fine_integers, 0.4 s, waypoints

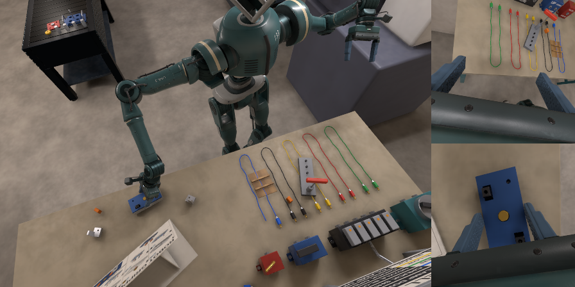R 240 -709 47, -2 -51 -86, -100 6 -2, 63. L 343 339 321, 58 -45 -68, -42 -88 23, 110. Base. Camera 700 -551 1025, -45 22 -87, 55 83 -7
23961,-70902,4653,18515,-19780,5300,6309,34321,33897,32128,25369,-4467,9985,11000,0,0,0

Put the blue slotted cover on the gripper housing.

23961,-70905,4038,18511,-19780,5307,5315,34314,33912,32124,25367,-4465,9987,11000,-5,3,1
